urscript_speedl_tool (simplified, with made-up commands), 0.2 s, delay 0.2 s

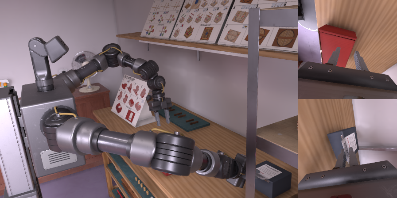R 349 628 929, 74 49 45, 44 -87 23, 12. L 25 558 1340, 9 98 -18, 89 0 45, 44. Base. Camera 720, -3 30 95, 100 9 0

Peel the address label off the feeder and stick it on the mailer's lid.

right: speedl(in_tool([0.002, 0.042, -0.031, 0.00, 0.00, 0.00]), a=5)
right: rq_move(255)
left: speedl(in_tool([0.000, 0.000, 0.000, 0.00, 0.00, 0.00]), a=5)
left: rq_move(153)
set_base([0.000, 0.000, 0.00])
